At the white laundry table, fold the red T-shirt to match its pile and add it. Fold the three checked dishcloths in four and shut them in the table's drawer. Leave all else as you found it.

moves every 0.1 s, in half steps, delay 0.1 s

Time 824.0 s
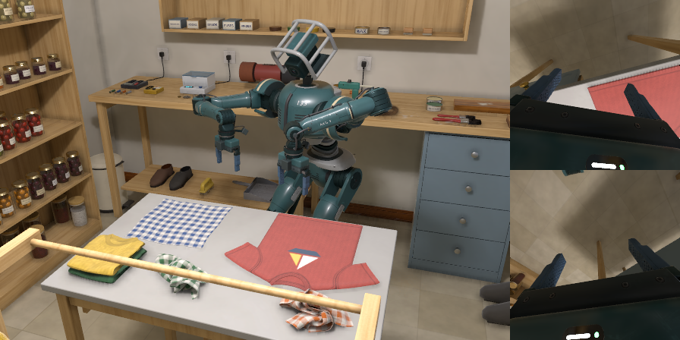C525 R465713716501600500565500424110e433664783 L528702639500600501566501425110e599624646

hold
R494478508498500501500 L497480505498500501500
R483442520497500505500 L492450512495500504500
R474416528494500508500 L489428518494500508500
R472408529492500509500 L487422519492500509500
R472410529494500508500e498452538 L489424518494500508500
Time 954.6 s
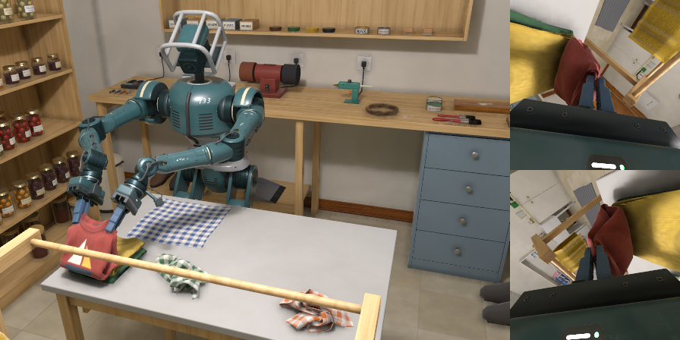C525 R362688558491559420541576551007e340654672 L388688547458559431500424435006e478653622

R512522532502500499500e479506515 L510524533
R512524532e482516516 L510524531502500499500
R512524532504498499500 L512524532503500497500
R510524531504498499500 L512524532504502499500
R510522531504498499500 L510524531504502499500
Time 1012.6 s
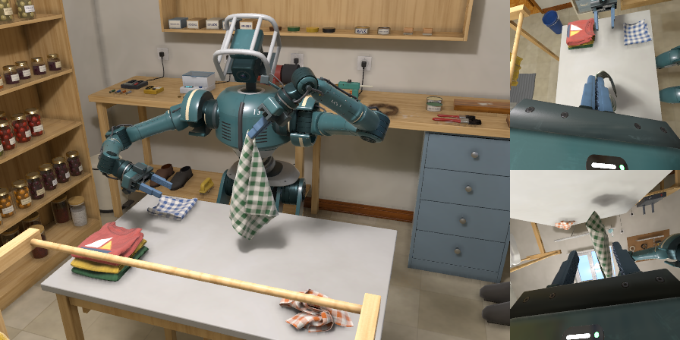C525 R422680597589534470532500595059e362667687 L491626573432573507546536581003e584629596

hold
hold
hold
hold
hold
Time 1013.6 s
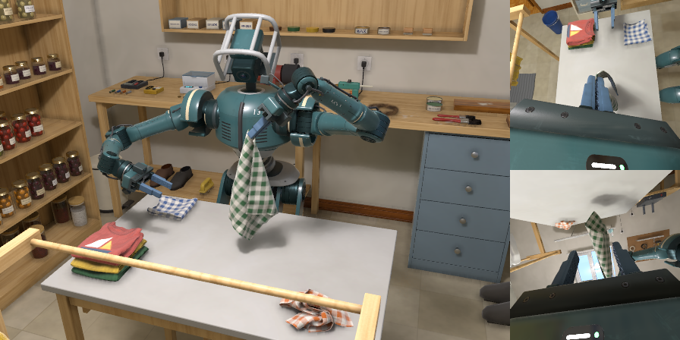C525 R422680597589534470532500595059e362667687 L491626573432573507546536581003e584629596

hold
hold
hold
hold
hold
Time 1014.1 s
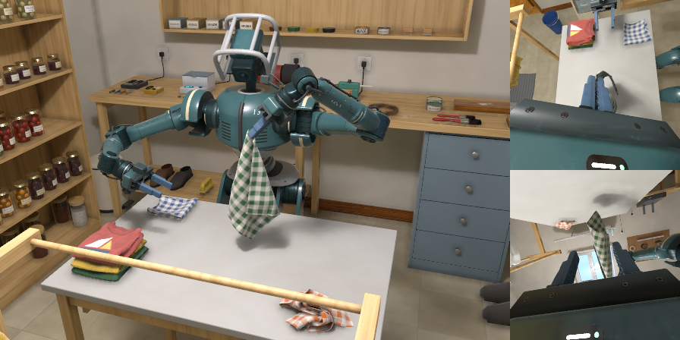C525 R422680597589534470532500595059e362667687 L491626573432573507546536581003e584629596

hold
hold
hold
hold
hold
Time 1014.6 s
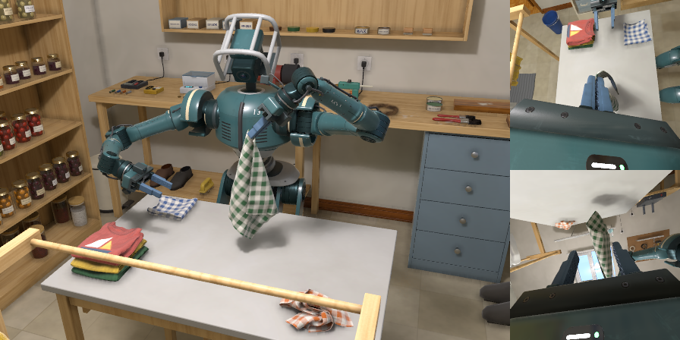C525 R422680597589534470532500595059e362667687 L491626573432573507546536581003e584629596

hold
hold
hold
hold
R500502500 L498500501499500496500
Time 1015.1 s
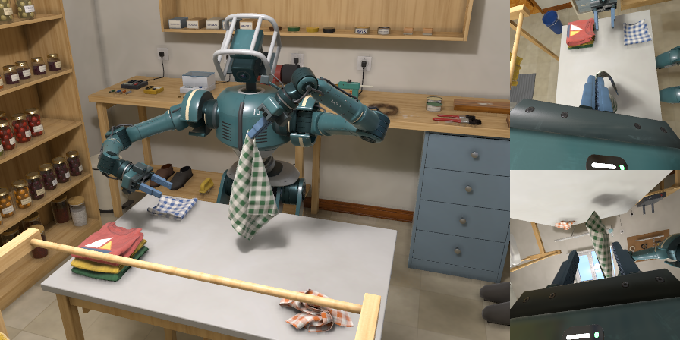C525 R422680597589534470532500595059e362667687 L491626573432573507546536581003e584629596

R500504500500500503500 L497500500499498490500
R502506499 L496502501500498487500
R504508499501500504500 L496504501500498484500
R506510498502500506500 L496504498499498480500
R507510496 L494506500499498477500
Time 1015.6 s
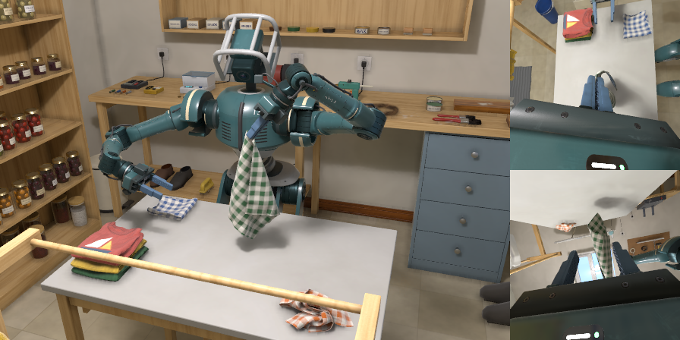C525 R423682596588538470532500595059e362667686 L490627573443582505550529582003e579625595

R507514496501500504500 L494510500497496479500
R509516495502500506500 L494512500497496479500
R510514494502500506500 L496512498499496477500
R510514494502500506500 L496512498497496479500
R510516497501500504500 L494514500497494479500e476476499
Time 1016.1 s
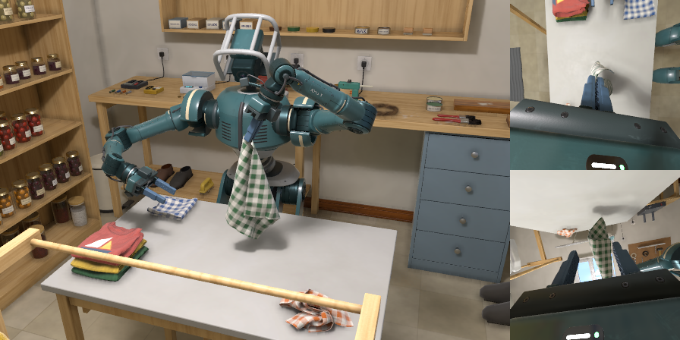C525 R425686595586542471532500595059e362668684 L488630573459591502552521583003e572619593

R512516495501500504500 L496514498499494480500
R515518496502500506500 L494516500499494480500
R515518493502500506500 L496520498497494479500
R516518491501500504500 L496522498497494479500
R519520492501500504500 L496526498497494479500
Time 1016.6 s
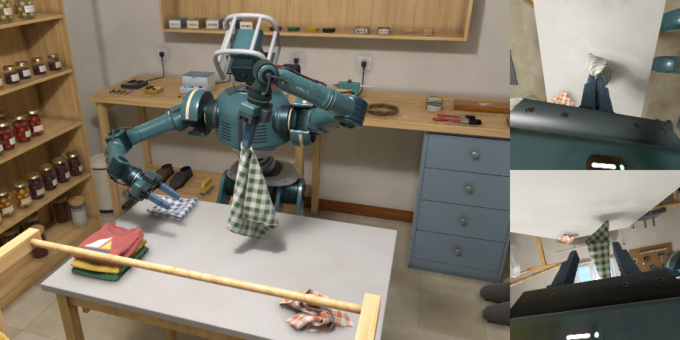C525 R429691593584546472532500595059e363669681 L487636572479598498550512586003e565615592

R519520492502500506500 L496526498497494481500
R518518493 L496526498497496484500
R515516493501500504500 L496520498498496486500e483490501
R512514495 L497516497498496488500e488486505
R506506498 L499508498
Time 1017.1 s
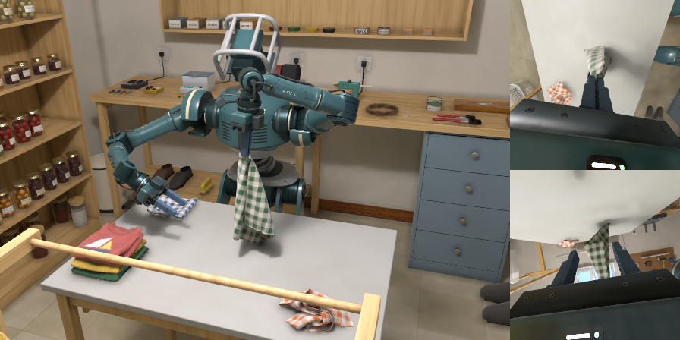C525 R433695591582550472532500595059e365671677 L486641572492600495548508587003e559612592

hold
hold
hold
hold
hold
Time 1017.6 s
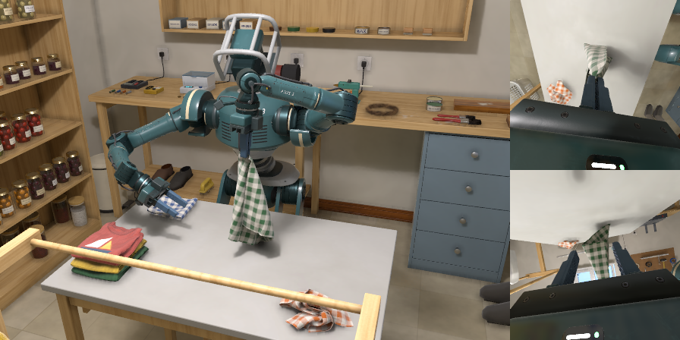C525 R433696591582550472532500595059e365671677 L486641572493600495548508587003e559612592

hold
hold
hold
hold
hold
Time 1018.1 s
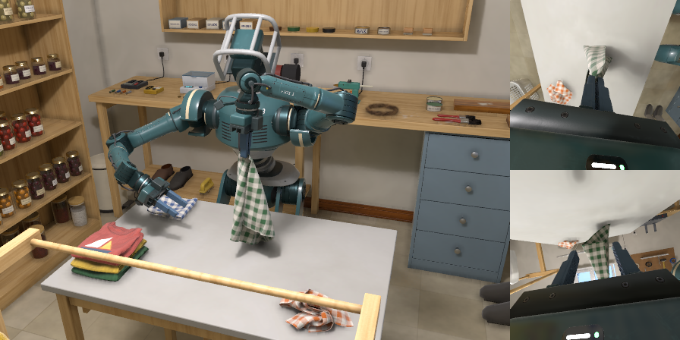C525 R433696591582550472532500595059e365671677 L486641572493600495548508587003e559612592

hold
hold
hold
hold
hold
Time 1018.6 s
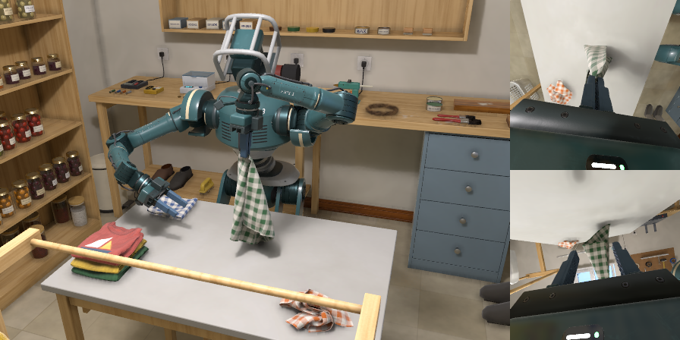C525 R433696591582550472532500595059e365671677 L486641572493600495548508587003e559612592

hold
hold
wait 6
R510500502500506500500
R520500504500512500496
R529500509499518498500e491488518
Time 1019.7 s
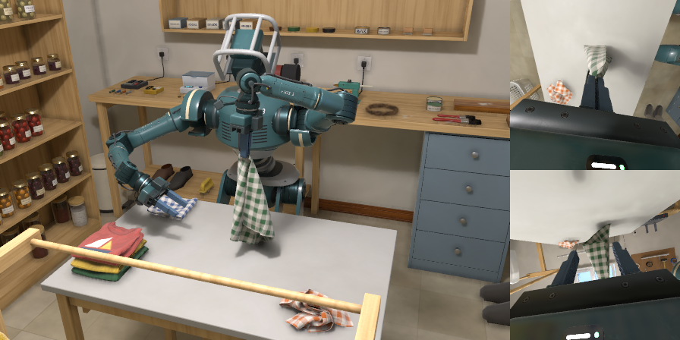C525 R435696592581550470535500594059e364671679 L486641572493600495548508587003e559612592

R536500511500522497496
R543500511500524497500
R547500510497526497497
R547500510497528497500
R546500508499528496500
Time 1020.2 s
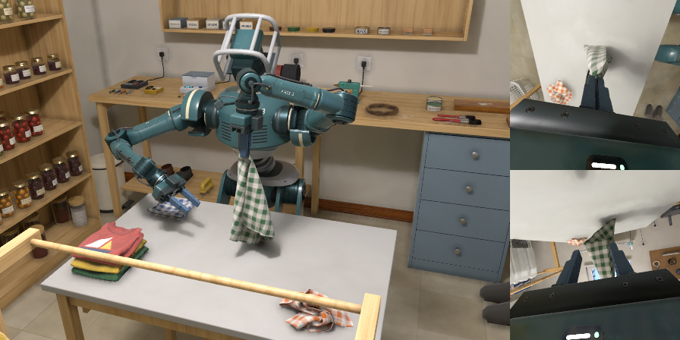C525 R447696595572548450556500583049e363668682 L486641572493600495548508587003e559612592

R545500506499526496500
R545500504496526495497
R544500499496528495500
R543500495497530497500
R542500491497532497500
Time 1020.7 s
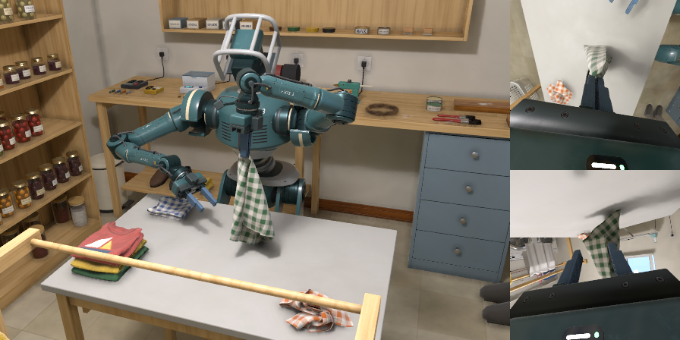C525 R458696595561544434573500568046e368679678 L486641572493600495548508587003e559612592

R541500489496534495500
R539500488495536497500
R539500488495536497500e582580467
R539500488495534497500e583568468
R539502488496528498500
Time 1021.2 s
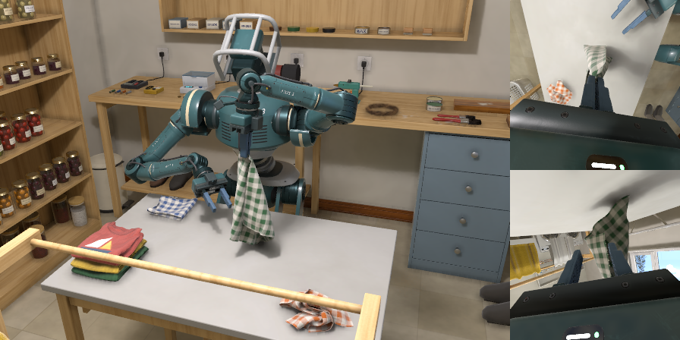C525 R469696592539540417591500542046e387701670 L486641572493600495548508587003e559612592

R539502488497520500500
R537502485497514500500
R530506474497508500500
R523514462500504500500
R499500498500500500500
